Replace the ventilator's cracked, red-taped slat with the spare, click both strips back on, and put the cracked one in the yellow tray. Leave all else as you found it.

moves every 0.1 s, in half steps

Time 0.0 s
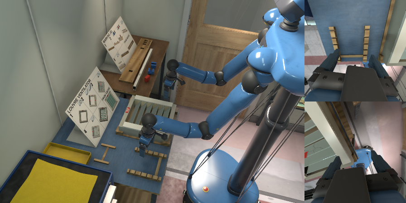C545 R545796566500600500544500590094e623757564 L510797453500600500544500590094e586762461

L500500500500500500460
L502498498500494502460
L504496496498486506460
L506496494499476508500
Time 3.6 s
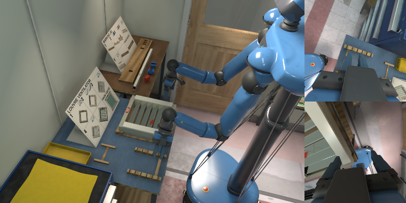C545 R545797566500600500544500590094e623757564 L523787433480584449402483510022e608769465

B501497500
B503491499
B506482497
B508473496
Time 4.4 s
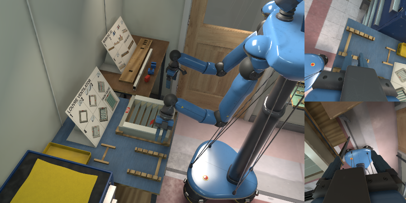C545 R550796591500600500546500589094e628757588 L526787459479584450402483512022e611769490

B518441492
B519438492
B519436491
B520435491
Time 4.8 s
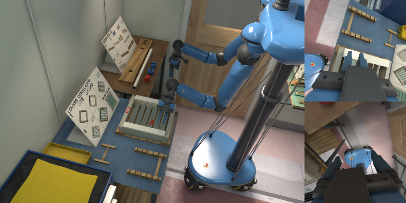C545 R558796627500600500548500588094e635757617 L530787495478584451403483515022e616769519

B519436491
B519439492
B517443492
B516447493
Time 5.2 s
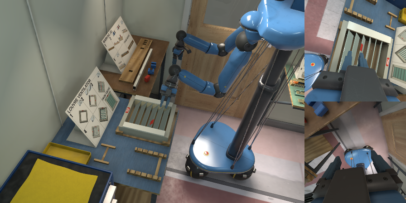C545 R566797657500600500551500586094e642757646 L534787527477584451403483518022e621769549

B514453493
B512460494
B510468496
B508476497
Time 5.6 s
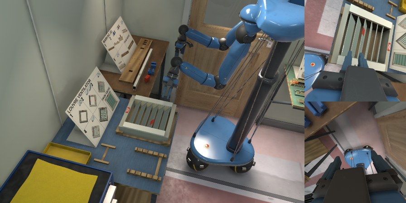C545 R571797676500600500552500586094e648757665 L537787546476584451403483519022e624769568

B505485498
hold
B502500500
B504501499
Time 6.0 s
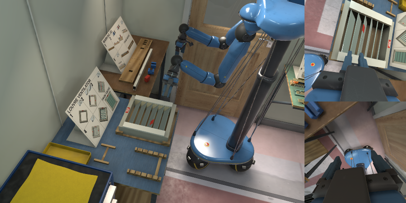C545 R572796678500600500552500585094e649757669 L537787549476584452403483519022e625769572

B508501499
B511502499
B514502499
B517501499
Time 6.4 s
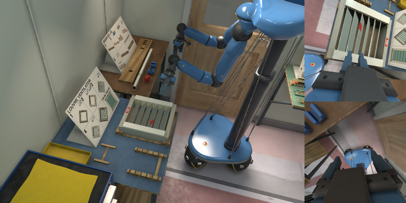C545 R568796681500600500552500585094e645757671 L533787551475584452403483520022e621769574

B520502498
B523503498
B525504498
B528503498
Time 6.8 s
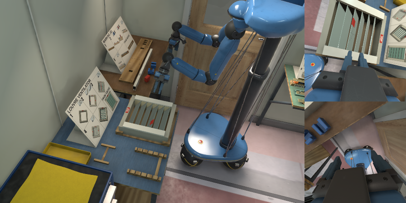C545 R558796686500600500553500585094e636757676 L522787556475584452404483520022e611769579

B530504497
B532504497
B533504497
B535504497
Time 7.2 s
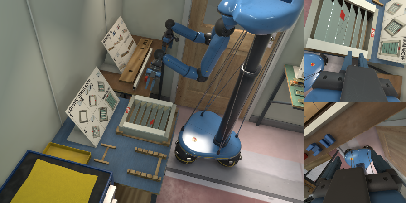C545 R545796693500600500554500584094e624757682 L509787564475584452404483521022e598769585

B536504497
B537504497
B538505497
B538505497
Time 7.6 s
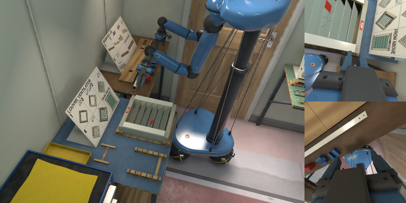C545 R533796701500600500554500584094e609757689 L495787572474584452404483522022e583769593

B538505497
B538505497
B538505497
B537504497
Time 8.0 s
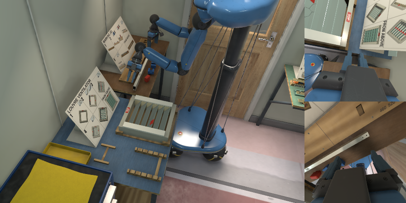C545 R516796710500600500555500583094e595757697 L477787582474584453404483523022e567769601

B536504496
B535504497
B534504497
B532504497
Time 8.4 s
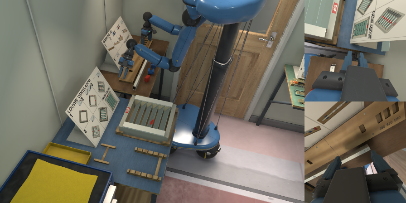C545 R503796719500600500556500583094e581757705 L463787590473584453404483524022e553769609

B529504497
B527503498
B525503498
B523503498
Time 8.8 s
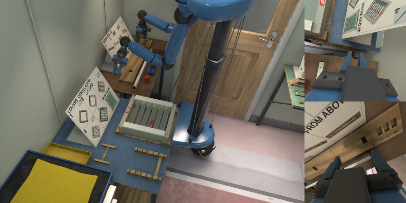C545 R493796725500600500557500582094e571757710 L452787597473584453405483524022e542769615

B520502498
B517502499
B514502499
B511502499
